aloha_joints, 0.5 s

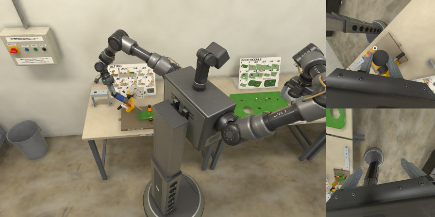R joints -23 146 57 110 -83 52 154, 409 -285 652, 0 0 -100, 0 -100 0, 110. L joints 52 130 -141 82 -31 58 -131, -205 611 303, 11 -50 -86, -15 85 -51, 41. Torso joints 917. Base. Camera -532 -573 1341, 39 59 -71, 85 -52 3
[0.911, 2.273, -2.466, 1.429, -0.538, 1.012, -2.286, 0.37, -0.406, 2.557, 1.001, 1.928, -1.456, 0.915, 2.683, 1.00, 0.917, 0.000, 0.000, 0.000]

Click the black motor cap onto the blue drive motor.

[0.917, 2.273, -2.455, 1.452, -0.539, 0.987, -2.270, 0.29, -0.409, 2.559, 0.999, 1.924, -1.456, 0.914, 2.680, 1.00, 0.917, 0.000, 0.000, 0.000]
